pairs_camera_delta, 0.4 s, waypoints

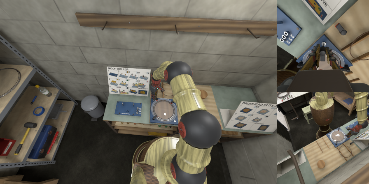R 159 51 1097, 5 65 76, 72 -55 42, 20. Base. Camera 1810, 0 -50 -87

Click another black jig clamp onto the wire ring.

position x=-1 y=+1 z=+3 rotation rx=+2.9 ry=+0.5 rz=-0.3 grip=-9 | base forward=+0 left=+0 turn_left=+0.0
